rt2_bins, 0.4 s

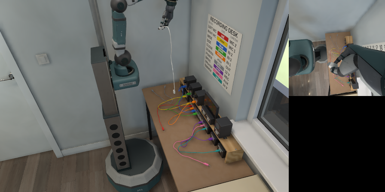R 350 29 719, -62 -43 -65, 42 52 -74, 6, tips 16 33 124, 16 62 125, 7 45 63. Base. Camera -11 -1329 1219, 11 79 -60, 97 -21 -9

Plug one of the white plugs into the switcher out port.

0 133 74 124 136 133 120 255 128 128 128 128 128 128 128 128 128 128 128 128
